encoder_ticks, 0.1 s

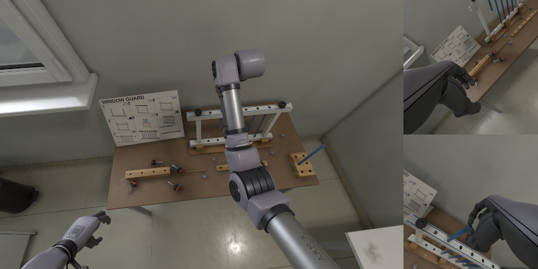R joints 53 -13 70 -12 -85 5, 710 -157 487, 1 1 -100, 100 0 1, 0, tips 16 36 109, 22 56 111, 5 45 62, -12 43 56, -28 40 51. L joints -45 47 133 18 -43 22, 288 345 263, 0 -1 -100, -97 26 0, 41, tips 15 -19 124, 23 -74 125, 5 -75 126, -11 -40 66, -27 -38 59. Torso joints 614. Base. Head -6 60. Camera 226 -7 990, 50 -6 -87, -11 -99 0
2645,1896,2843,1908,1080,2103,0,16,36,109,22,56,111,5,45,62,-12,43,56,-28,40,51,1531,2580,3560,2255,1555,2300,41,15,-19,124,23,-74,125,5,-75,126,-11,-40,66,-27,-38,59,614,0,0,2048,1976,2730

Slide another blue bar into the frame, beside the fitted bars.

2592,1900,2819,1906,1158,2108,0,20,53,100,21,39,99,5,45,63,-12,43,56,-27,39,51,1531,2579,3560,2255,1555,2299,41,15,-19,124,23,-74,125,5,-76,126,-12,-40,65,-27,-38,59,614,0,0,2048,1976,2730
